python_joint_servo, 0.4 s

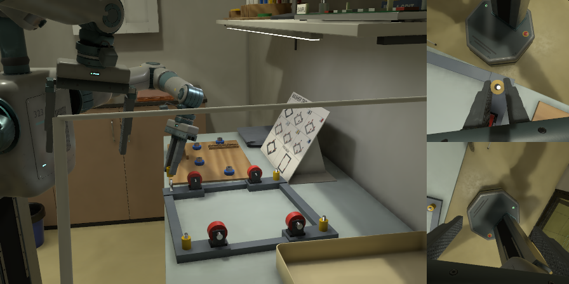R joints 159 42 -132 130 -35 80 -60, 334 -224 356, -20 0 -98, -85 -50 18, 128. L joints 92 77 -99 133 -73 80 -80, 345 318 101, -26 -28 -93, -73 68 0, 22. Torso joints 662. Base. Camera 710 -953 594, -16 94 -29, 99 16 -3
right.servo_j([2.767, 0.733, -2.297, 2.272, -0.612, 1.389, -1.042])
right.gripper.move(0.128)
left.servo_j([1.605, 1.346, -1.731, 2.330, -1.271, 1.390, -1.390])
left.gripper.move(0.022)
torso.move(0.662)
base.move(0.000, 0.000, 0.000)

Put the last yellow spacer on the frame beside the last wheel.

left.servo_j([1.587, 1.343, -1.740, 2.328, -1.301, 1.378, -1.388])
left.gripper.move(0.000)
